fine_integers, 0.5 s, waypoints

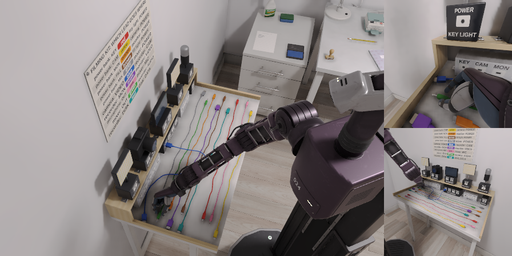R 470 -289 801, 39 51 -77, 76 -64 -4, 8, tips 13 25 105, 13 53 105, 5 37 62, -8 34 55, -18 33 50. Base. Camera 555 289 2048, -22 -58 -78, -93 36 0
47038,-28867,80100,-24408,-11173,-8657,776,1273,2456,10459,1322,5321,10512,520,3662,6218,-829,3368,5530,-1800,3309,4964,0,0,0

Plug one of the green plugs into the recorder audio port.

47038,-28867,78900,-24430,-11207,-8645,673,1286,2454,10508,1313,5349,10514,505,3657,6239,-831,3364,5488,-1788,3316,4949,11,22,3
